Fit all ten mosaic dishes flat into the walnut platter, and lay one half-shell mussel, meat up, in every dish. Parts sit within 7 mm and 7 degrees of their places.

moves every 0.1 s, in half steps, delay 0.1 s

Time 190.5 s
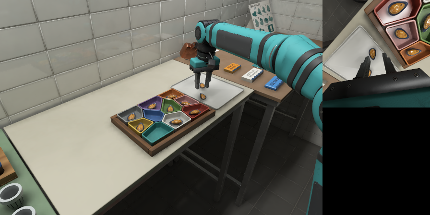C535 R544615464500600499404500472036

R508520506501520499500
hold
hold
hold
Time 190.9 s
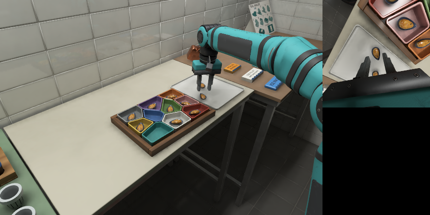C535 R546618465500600500401500485036

R500510497
R503524497
R503538497
R503542497
R500538497
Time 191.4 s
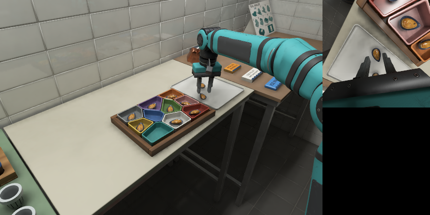C535 R546622465500600500401500485036

R500528497
R499516496
R500508497
hold
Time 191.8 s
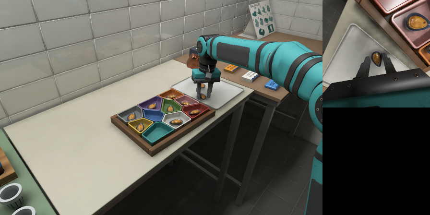C535 R546628465500600500401500485036

hold
R499498499500502500497
hold
R499496499500500500497
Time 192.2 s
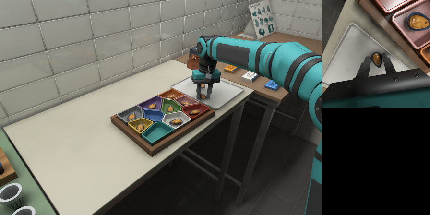C535 R546629465500600500401500485033

R500496497
R500496497500500500497
hold
R500498497500500500497
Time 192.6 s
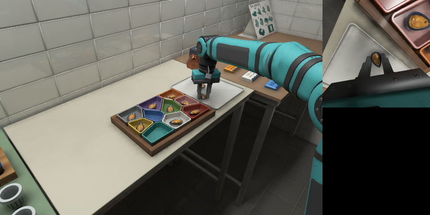C535 R546629465500600500401500486028

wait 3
R500488497
R500478497
R500464497
R499456496
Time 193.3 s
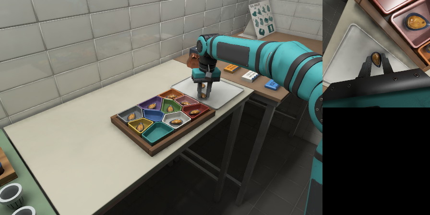C535 R546627465500600500401500485028

R489444488500496500500
R475434477500490500500
R446440452500480500500
R418454429500472500500
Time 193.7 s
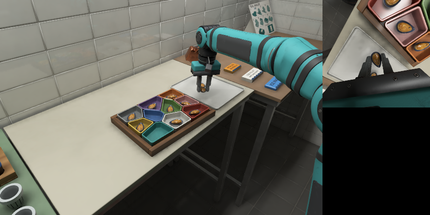C535 R544617463500600500402500482028

R396474412500466500500
R390488406500462500500
R389494404501460501500
R389498404500458500500
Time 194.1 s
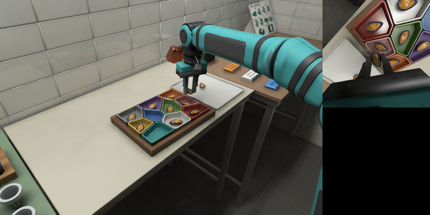C535 R526613448501600500408501462028

R387498403499460501500
R389500404499462501500
R394504407499466501500
R403510416499470501500
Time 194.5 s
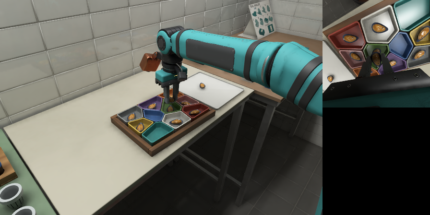C535 R509613434501600500418501443028

R426518435499480501500
R451522458500488503500
R478518480
R492508491
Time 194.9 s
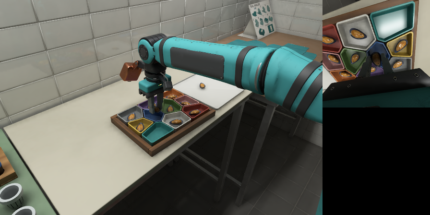C535 R494616421501600500427501431028

hold
hold
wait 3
R504498501
hold
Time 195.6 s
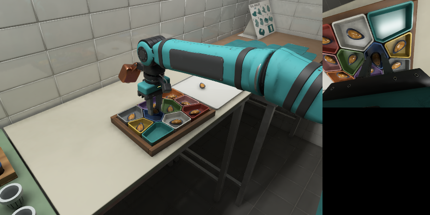C535 R494617421500600500427500431028

hold
hold
hold
R501508499
R501520499
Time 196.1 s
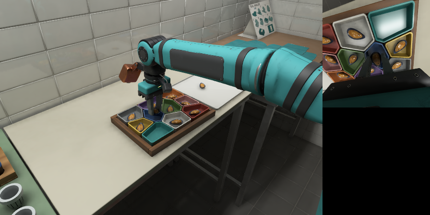C535 R494617421500600500427500431028

R501532499
R501538499
R501534499
R501524499
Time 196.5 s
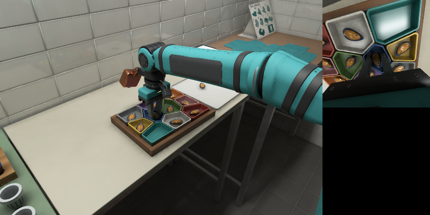C535 R494623421500600500427500431028

R501512499
hold
hold
hold
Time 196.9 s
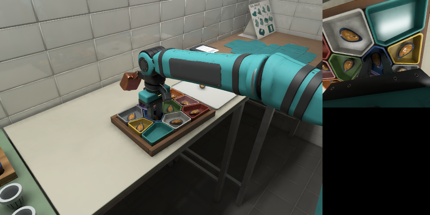C535 R494625421500600500427500431028

R501498499500500500503
hold
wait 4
R501484499
R501468499
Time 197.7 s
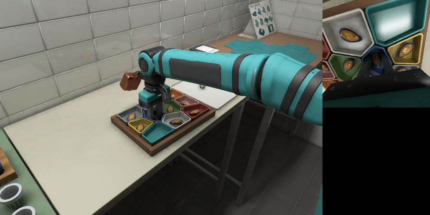C535 R494626421500600500427500431031

R501452499
R506442503500502500500
R524442525500506500500
R544448552500514500500
